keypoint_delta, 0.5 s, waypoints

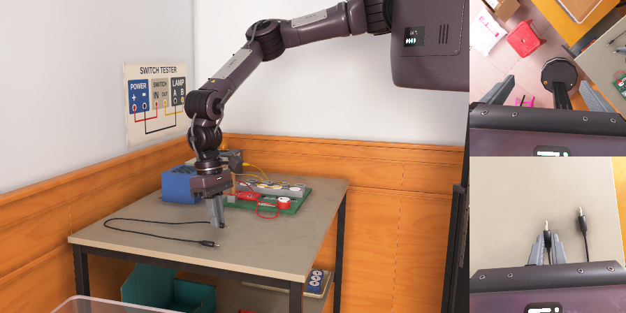R -43 377 1021, 14 99 -10, -56 0 -83, 11. L 127 -109 601, 0 100 0, -34 0 94, 110. Base. Camera 413, 0 21 98, 100 0 0

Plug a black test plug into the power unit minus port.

R511432546476500466473499502 L501499501
